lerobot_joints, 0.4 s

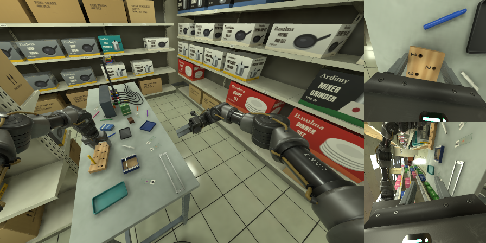R joints 81 9 -101 45 -35 73 -67, 602 23 1025, -41 87 -26, 40 -9 -91, 46. L joints 91 42 -124 57 -53 11 129, 637 517 875, 17 5 -98, 30 -95 0, 80. Torso joints 778. Base. Camera 137 2 1485, 78 1 -63, 1 -100 0
{"right_j1.pos": 81.1, "right_j2.pos": 9.5, "right_j3.pos": -100.7, "right_j4.pos": 44.5, "right_j5.pos": -35.1, "right_j6.pos": 73.0, "right_j7.pos": -67.2, "right_grip.pos": 42, "left_j1.pos": 90.8, "left_j2.pos": 42.2, "left_j3.pos": -124.0, "left_j4.pos": 57.3, "left_j5.pos": -52.8, "left_j6.pos": 11.4, "left_j7.pos": 129.3, "left_grip.pos": 73, "t1.pos": 777.5, "forward.pos": 0.0, "left.pos": 0.0, "turn_left.pos": 0.0}

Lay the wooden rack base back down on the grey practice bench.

{"right_j1.pos": 81.1, "right_j2.pos": 9.5, "right_j3.pos": -100.8, "right_j4.pos": 44.5, "right_j5.pos": -35.1, "right_j6.pos": 73.0, "right_j7.pos": -67.2, "right_grip.pos": 42, "left_j1.pos": 89.8, "left_j2.pos": 41.7, "left_j3.pos": -123.8, "left_j4.pos": 56.0, "left_j5.pos": -52.3, "left_j6.pos": 11.7, "left_j7.pos": 129.3, "left_grip.pos": 90, "t1.pos": 777.5, "forward.pos": 0.0, "left.pos": 0.0, "turn_left.pos": 0.0}
